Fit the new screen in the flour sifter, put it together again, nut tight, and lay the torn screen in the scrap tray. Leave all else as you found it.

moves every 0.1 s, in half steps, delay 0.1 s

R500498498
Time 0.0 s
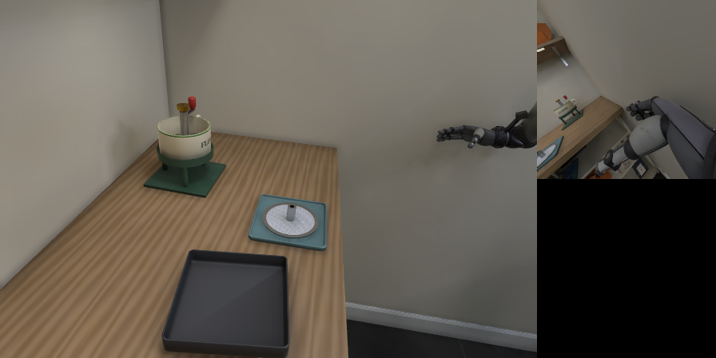C531 R647595481414519453453505588081t513490603i518589604m503590605r489590602e682528441

R500494498
R500484498e500486500
R500468498e500468500
R500448498e500452500
R500432498e501438496
R500428498e501434494
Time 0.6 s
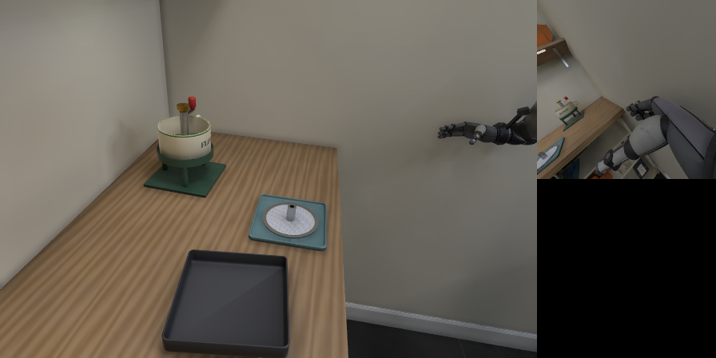C531 R647592481414519453453505588081t513490603i518589604m503590605r489590602e682525440

R499432496e501438496
R499438496e500442498
R500442498e500444500
R500444498e500444502
R500444498e501444504
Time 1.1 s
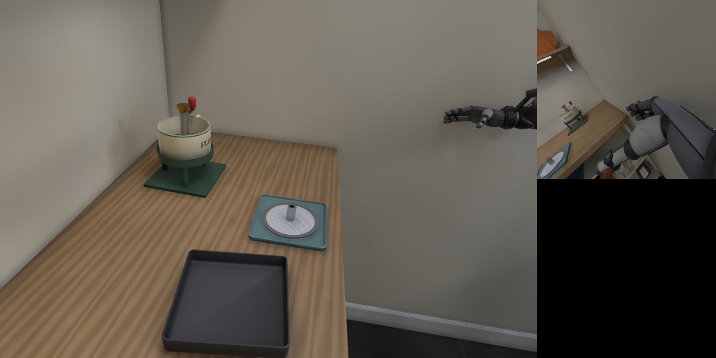C531 R647579481414519453453505588081t513490603i518589604m503590605r489590602e682513439

R500440498e500442502
R500440498e500442502
R500446498e501446504
R500458498e500456510
R500476498
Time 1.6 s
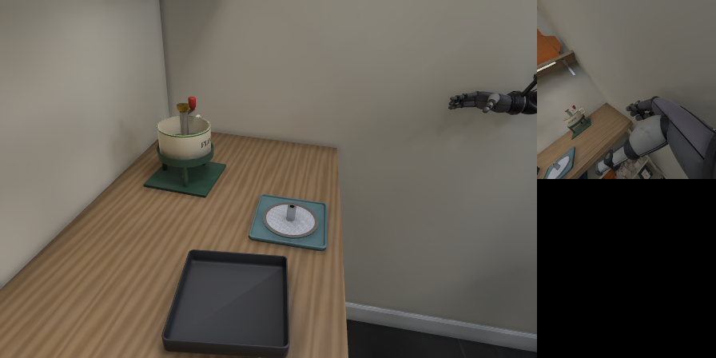C531 R647568481414519453453505588081t513490603i518589604m503590605r489590602e682502440

hold
hold
hold
hold
B501500501
B507501505
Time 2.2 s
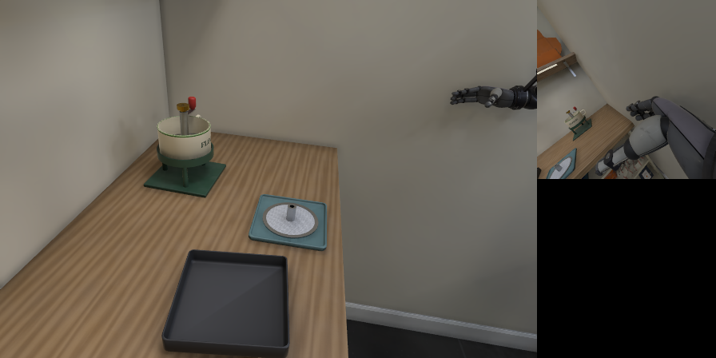C531 R647565481414519453453505588081t513490603i518589604m503590605r489590602e682499441

B517503511
B527506519
B537509526
B545511532
B553512537
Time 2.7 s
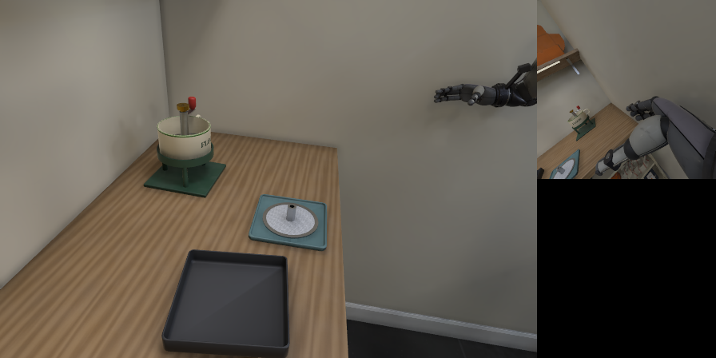C531 R632565482416518449449505586081t513490603i518589604m503590605r489590602e668498443

B559513541
B565515545
B568517548
B570517550
B571517550
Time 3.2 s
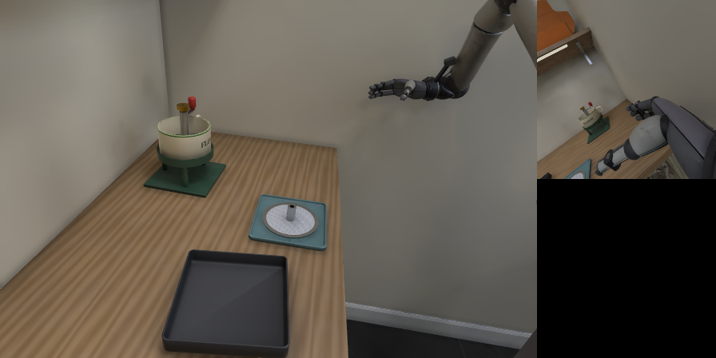C531 R583565481424518437437505577081t513490603i518589604m503590605r489590602e625498448

B570517549
B567517548
B563515545
B558513541
B552512536
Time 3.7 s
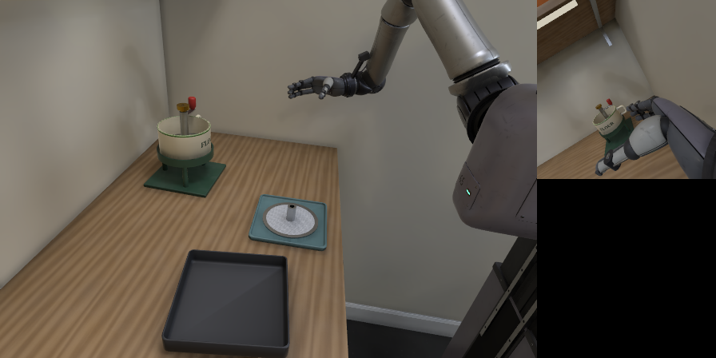C531 R527565470436519425424505565081t513490603i518589604m503590605r489590602e574498445

B544510531
B535508525
B526505518
B516503511
hold
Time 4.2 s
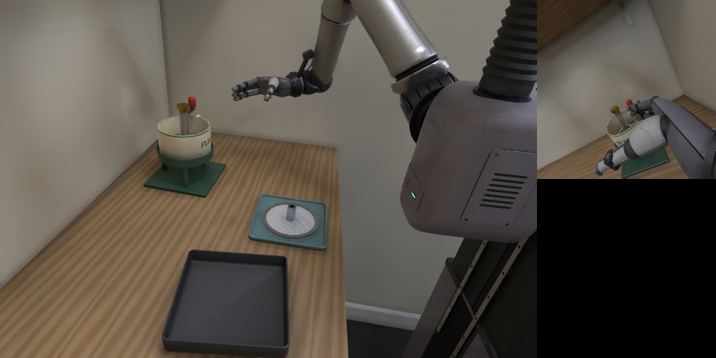C531 R494565459445519419418505557081t513490603i518589604m503590605r489590602e545498439

hold
hold
hold
hold
hold
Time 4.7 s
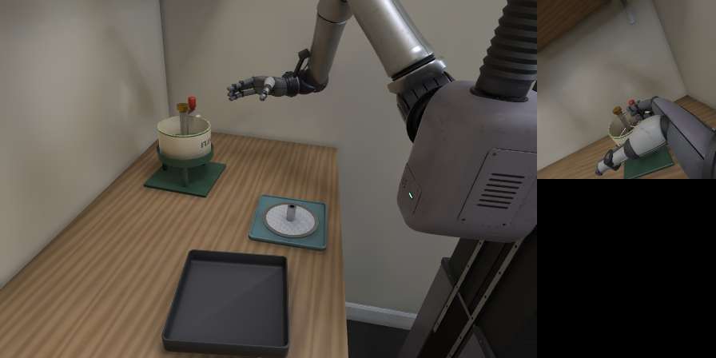C531 R493565458445518419418505557081t513490603i518589604m503590605r489590602e543498438

hold
hold
E496500
E478503
E447507
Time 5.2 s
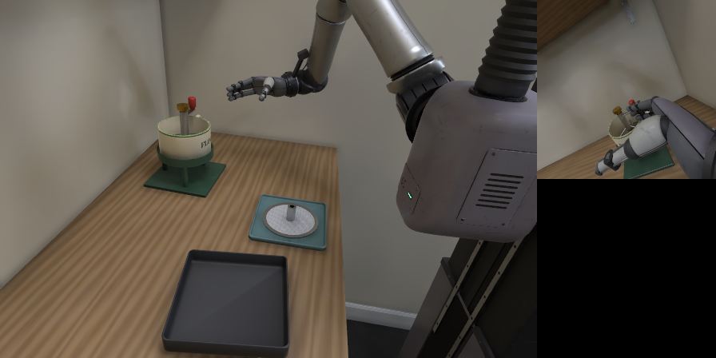C531 R493565458445519419418505557081t513490603i518589604m503590605r489590602e543498438

E411511
E382514
E368516
E371516
E390514
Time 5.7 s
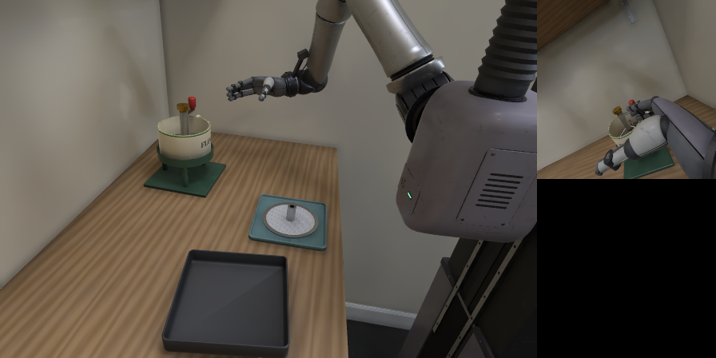C531 R493565458445519419418505557081t513490603i518589604m503590605r489590602e543498438

E424509
hold
hold
hold
hold
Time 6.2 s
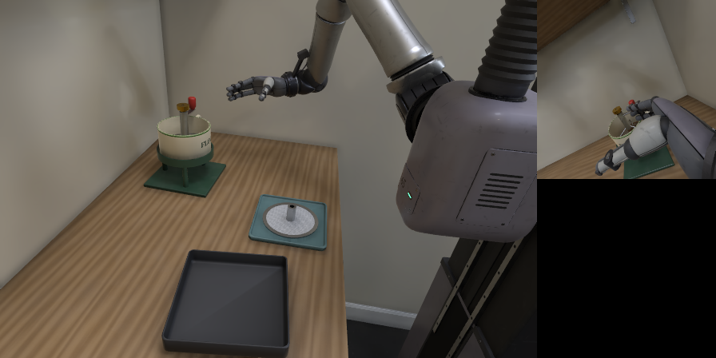C531 R493565458445519419418505557081t513490603i518589604m503590605r489590602e543498438

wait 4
Ri501500500r500491501
Rm501500500r500464495
Ri502500500m502500500r502446473
Rr502457456
Rr502480460
